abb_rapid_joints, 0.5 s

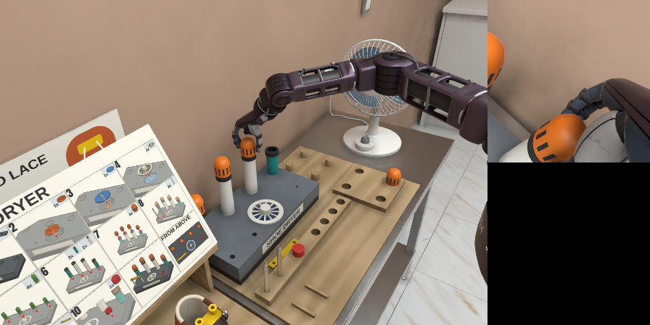R joints 94 52 -99 77 68 -58 49, 628 -315 235, 0 3 -100, 97 -26 -1, 46, tips 13 10 105, 20 69 105, 5 69 105, -8 34 53, -18 34 48. Torso joints 714. Base. Camera 322 514 794, 30 -77 -57, -95 -31 -8
MoveAbsJ [94.2,52.0,-99.0,77.2,67.9,-57.6,49.0], vmax, fine, tool0;
g_MoveTo 46.4;
Set_thumb [12.5,9.5,104.6];
Set_index [19.8,68.5,105.3];
Set_middle [5.4,68.6,105.1];
Set_ring [-8.0,34.3,53.4];
Set_little [-18.5,33.6,48.3];
Set_torso [713.9];
Set_base [0.0,0.0,0.0];

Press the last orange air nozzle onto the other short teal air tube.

MoveAbsJ [100.3,54.8,-98.8,81.1,70.8,-63.2,47.8], vmax, fine, tool0;
g_MoveTo 51.8;
Set_thumb [12.5,6.5,104.5];
Set_index [19.8,71.5,105.3];
Set_middle [5.4,71.6,105.1];
Set_ring [-8.0,34.2,55.0];
Set_little [-18.0,33.1,49.5];
Set_base [-0.1,-0.1,0.0];
